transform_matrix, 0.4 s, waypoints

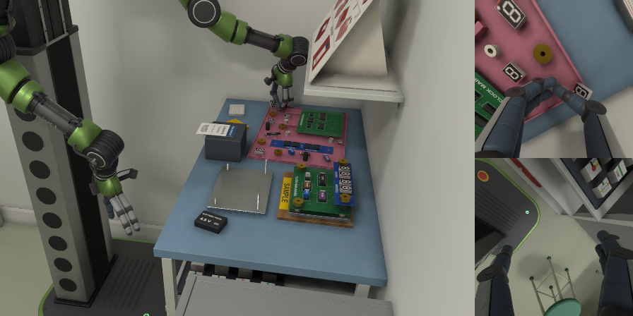R 146 -205 723, 26 -13 -96, 70 -65 28, 126, tips 0 -75 146, 12 74 147, -12 74 147. L 531 415 827, 0 0 -100, -71 70 0, 0, tips 0 7 143, 12 -4 145, -12 -10 146. Base. Camera 598 -1119 1503, -12 85 -51, 99 15 2
right matrix: 0.662 0.705 0.257 0.146 0.746 -0.653 -0.132 -0.205 0.075 0.279 -0.958 0.723; gripper: 0.126; thumb: 0.000 -0.075 0.146; index: 0.012 0.074 0.147; middle: -0.012 0.074 0.147
left matrix: -0.705 -0.709 0.000 0.531 -0.709 0.705 0.002 0.415 -0.001 0.001 -1.000 0.827; gripper: 0.000; thumb: 0.000 0.007 0.143; index: 0.012 -0.004 0.145; middle: -0.012 -0.010 0.146
base: 0.000 0.000 0.000

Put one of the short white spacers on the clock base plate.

right matrix: 0.662 0.704 0.258 0.146 0.746 -0.653 -0.132 -0.204 0.075 0.279 -0.957 0.723
left matrix: -0.705 -0.709 -0.001 0.531 -0.709 0.705 0.002 0.415 -0.001 0.002 -1.000 0.825; gripper: 0.009; thumb: 0.000 0.015 0.144; index: 0.012 -0.013 0.146; middle: -0.012 -0.017 0.146
